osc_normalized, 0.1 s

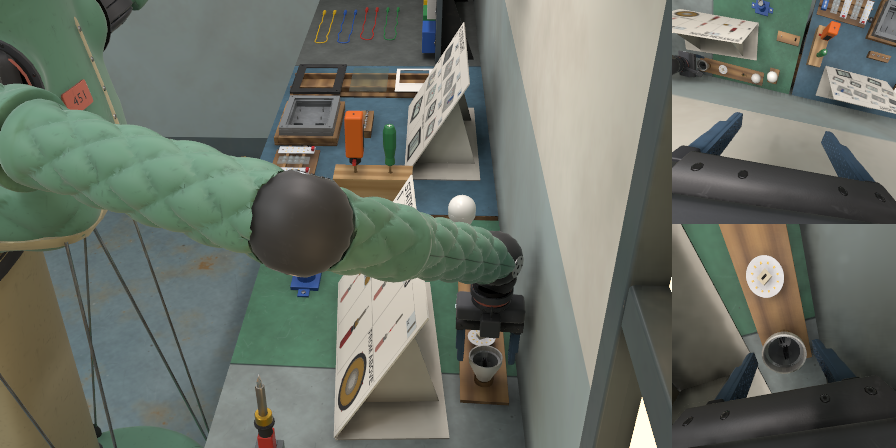R 833 -118 71, 0 0 -100, 100 -4 0, 76. L 822 362 638, 0 0 -100, 0 100 0, 110. Camera 718 -1155 1037, -11 82 -56, 99 10 -4

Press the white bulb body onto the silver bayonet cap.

[0.000, -0.007, -0.009, 0.000, 0.000, 0.000, -0.39, 0.000, 0.000, 0.000, 0.000, 0.000, 0.000, -1.00]
